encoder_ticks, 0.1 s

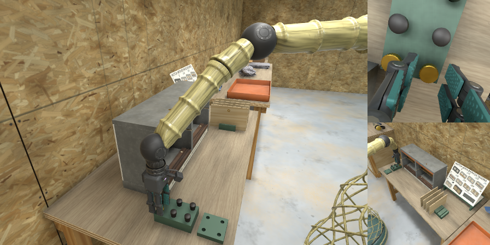R joints 91 -10 33 51 135 51 56, 880 136 71, 0 -1 -100, 21 98 -1, 40. Torso joints 796. Base. Camera 700 654 632, 15 -90 -42, -99 -16 -1
3089,1931,2427,2623,3585,2630,2681,40,796,0,0,2048

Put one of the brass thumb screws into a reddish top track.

3075,1930,2425,2613,3581,2625,2680,40,796,0,0,2048
